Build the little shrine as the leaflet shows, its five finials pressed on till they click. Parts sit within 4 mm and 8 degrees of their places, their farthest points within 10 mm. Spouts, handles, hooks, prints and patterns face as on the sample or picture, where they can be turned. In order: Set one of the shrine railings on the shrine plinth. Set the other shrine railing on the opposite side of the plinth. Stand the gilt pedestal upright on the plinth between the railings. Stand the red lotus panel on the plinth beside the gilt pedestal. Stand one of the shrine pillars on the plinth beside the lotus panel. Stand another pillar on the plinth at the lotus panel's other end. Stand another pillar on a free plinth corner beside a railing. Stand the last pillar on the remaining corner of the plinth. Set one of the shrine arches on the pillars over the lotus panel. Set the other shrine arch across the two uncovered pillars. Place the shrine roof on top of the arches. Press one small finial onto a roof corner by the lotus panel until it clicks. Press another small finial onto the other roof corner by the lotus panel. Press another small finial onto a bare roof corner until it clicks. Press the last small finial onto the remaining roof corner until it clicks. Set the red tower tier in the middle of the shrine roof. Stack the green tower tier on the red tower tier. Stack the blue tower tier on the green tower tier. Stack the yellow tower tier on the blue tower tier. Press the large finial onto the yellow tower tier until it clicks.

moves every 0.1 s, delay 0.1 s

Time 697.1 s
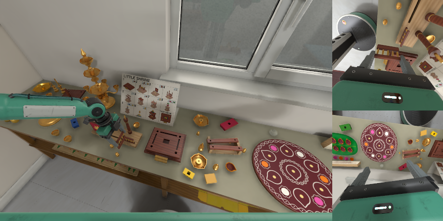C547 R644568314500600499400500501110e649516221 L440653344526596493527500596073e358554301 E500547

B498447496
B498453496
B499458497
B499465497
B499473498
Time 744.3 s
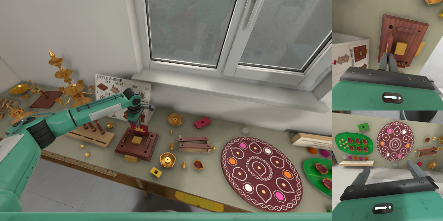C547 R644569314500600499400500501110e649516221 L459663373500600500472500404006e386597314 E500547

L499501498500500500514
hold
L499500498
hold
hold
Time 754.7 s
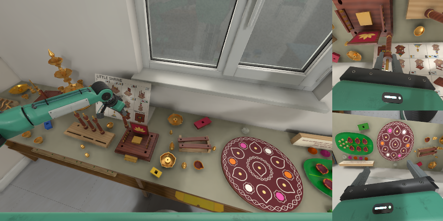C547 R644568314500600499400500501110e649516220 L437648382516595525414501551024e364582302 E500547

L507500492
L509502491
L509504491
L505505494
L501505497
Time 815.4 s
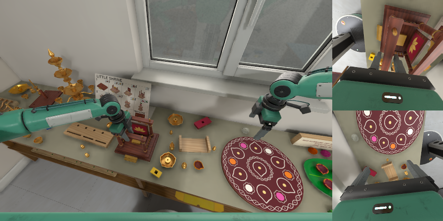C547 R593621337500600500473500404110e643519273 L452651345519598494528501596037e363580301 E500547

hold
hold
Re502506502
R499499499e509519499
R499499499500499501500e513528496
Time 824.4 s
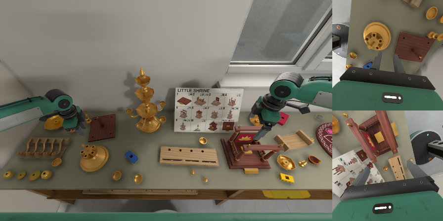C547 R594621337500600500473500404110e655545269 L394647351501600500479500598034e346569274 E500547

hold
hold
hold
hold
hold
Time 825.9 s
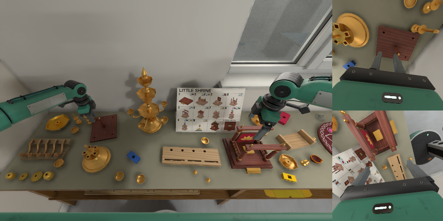C547 R593621337500600500473500404110e652545269 L393656381501600499479501598034e357576296 E500547

L500506524
L499502512
hold
hold
L500499499
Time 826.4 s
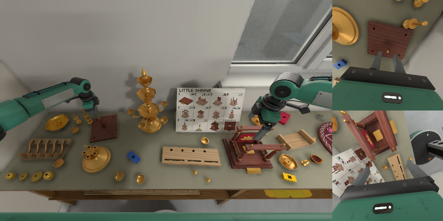C547 R593621337500600500473500404110e652545268 L393658390500600500479500598034e365578304 E500547

L500502500
L501513500
L502525500
L502536499
L501540499501500501500
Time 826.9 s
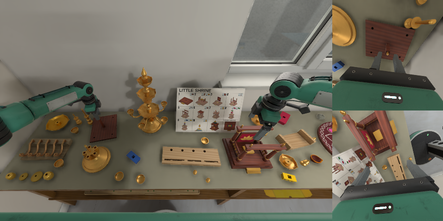C547 R593621337500600500473500404110e652545269 L394666391500600500479500598034e367581305 E500547

L500532499
L499518499
L500506499
L500501498
hold
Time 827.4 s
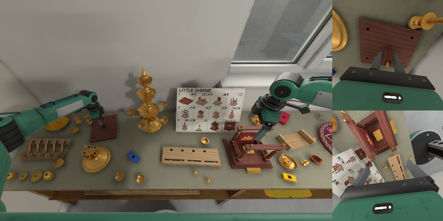C547 R593621337500600500473500404110e652545268 L394678390500600500479500598034e371588306 E500547

L500499499500500500466
hold
hold
hold
hold
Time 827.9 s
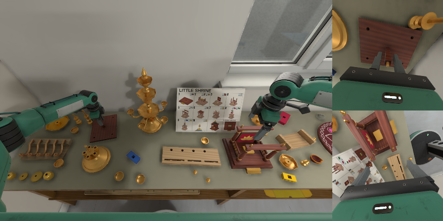C547 R593621337500600500473500404110e652545268 L394678390500600500479500598025e371588306 E500547

hold
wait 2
L499496499
L499493499e501495504
L500487499
L501479499
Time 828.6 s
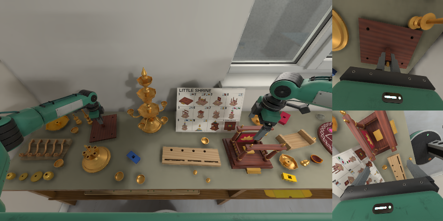C547 R593621336500600500473500404110e653544268 L394677390500600500479500598014e371587306 E500547

L501465500
L500455499
L500446499
L501443499e491476498
L501442499e493476500
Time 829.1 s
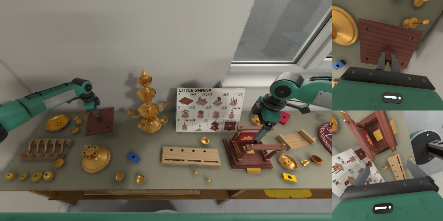C547 R593621336500600500473500404110e652545268 L394656390499600500479500598014e365579304 E500547

L501443498e494478499
L504444493500498499500e493479497
L509447487500495499500e491479493
L517456476501491500500
L524466466501488500500
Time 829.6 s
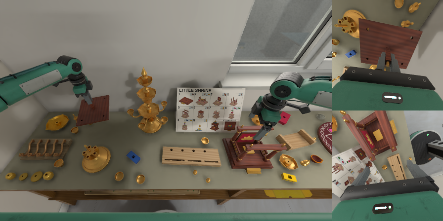C547 R593621336500600500473500404110e653544268 L397627386500600500474500596014e360566301 E500547

L530478459500486500500
L532486456499484500500
L532491455499484500500
L532492455500484499500
L533491455500484499500e495496493
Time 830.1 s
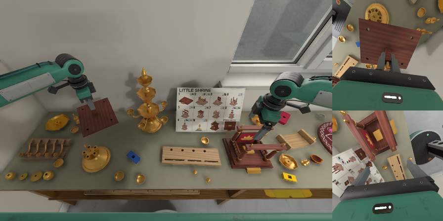C547 R593621337500600500473500404110e652544268 L412618364499600500448499585014e353563292 E500547

L534491455500483500500
L537491459500483500500
L541491464500482500500
L547491473499482500500
L551491482500482499500
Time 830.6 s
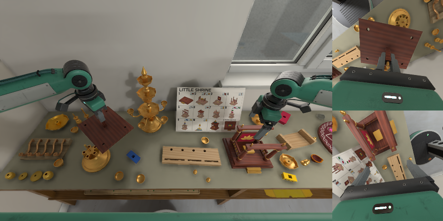C547 R593620337500600500473500404110e652544269 L432614343499600501423499564014e352561292 E500547

L554491492500482499500e532497538
L555491499500483500500
L555491502500484500500
L555492504500484499500
L554491505500484499500
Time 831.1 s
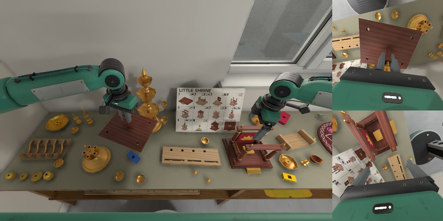C547 R593621337500600500473500404110e652544269 L461611340499600500406499535014e370562311 E500547

L553491504500484500500e549494532
L553490504501484500500
L552490504501484500500
L542492503500487499500
L529494502500491499500
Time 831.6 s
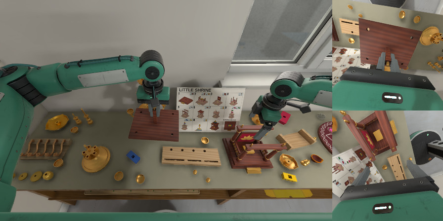C547 R593620337500600500473500404110e652544268 L490606343499600499400499505014e396559327 E500547

L513496500
L502497499
hold
hold
hold
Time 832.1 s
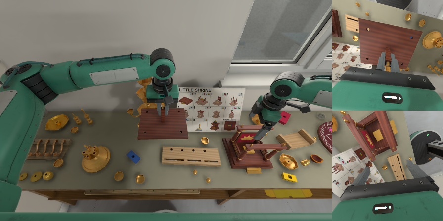C547 R593620337500600500473500404110e652544268 L495606343499600499400499500014e403559330 E500547

hold
hold
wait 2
B500498500
B500492500
B500484500
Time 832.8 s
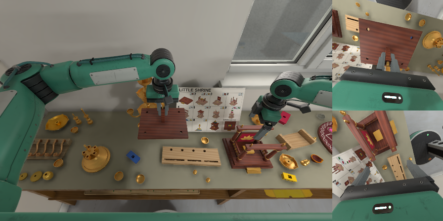C547 R593620337500600500473500404110e652544268 L495606343499600499400499500014e404559330 E500547

B500476500
B500468500
B500460500
B499454500
B499448500
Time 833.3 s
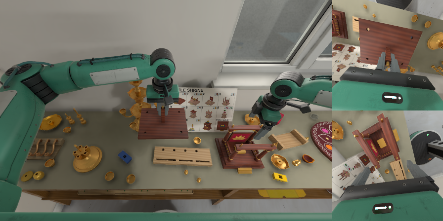C547 R594620337500600500473500404110e653544268 L496606343500600499400500500014e404559330 E500547

B500443500
B500439500
L500498499 B499436500
B499433500
B500432499
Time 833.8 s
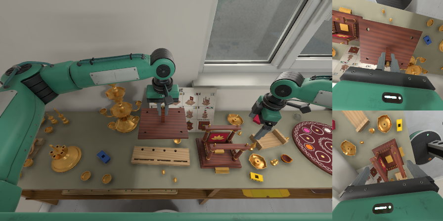C547 R593621337500600500473500404110e652544268 L495606343499600499400499500014e404559330 E500547

B500432499
B499432500
B499434500
B500437500
B500441500
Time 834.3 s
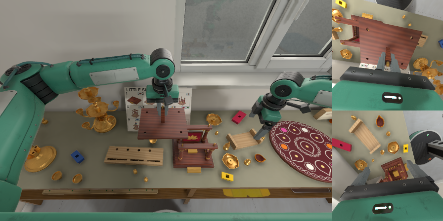C547 R593621337500600500473500404110e652544268 L495606343499600499400499500014e403559330 E500547

B500445500
B500451500
B500458500
B499464500
B500472500
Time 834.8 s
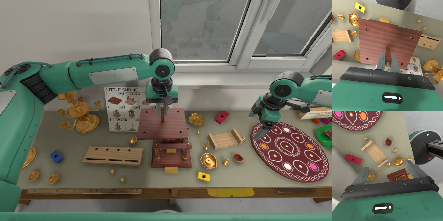C547 R593621337500600500473500404110e651544268 L495606343499600499400499500014e402559330 E500547

B500480500
B500488499
hold
hold
hold
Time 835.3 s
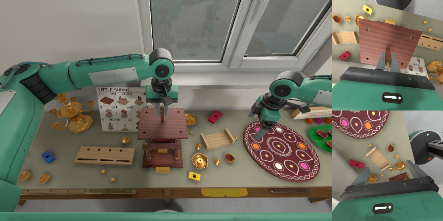C547 R592621337500600500473500404110e651544269 L494606343499600499400499500014e402559330 E500547

hold
hold
hold
hold
hold
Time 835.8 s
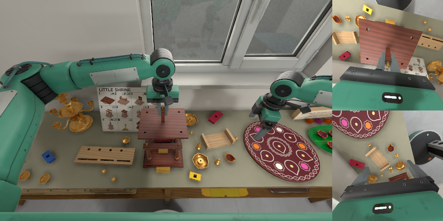C547 R593621337500600500473500404110e652544268 L495606343499600499400499500014e403559330 E500547

L498507499
L498518499
L498528499
L498531500
L498527499
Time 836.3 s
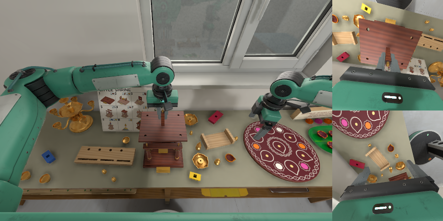C547 R593620337500600500473500404110e652544268 L495613343499600500400499500014e403563330 E500547

L498519499
L498509499
hold
hold
hold
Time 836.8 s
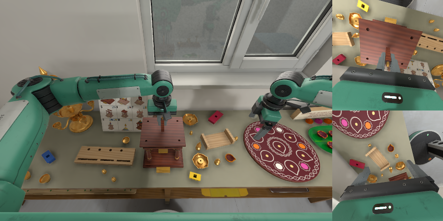C547 R593620337500600500473500404110e652544268 L495623344499600499400499500014e402569329 E500547

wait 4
L498502498500500499500
L497506498499501499500
L497507499
L499505500
L500504499
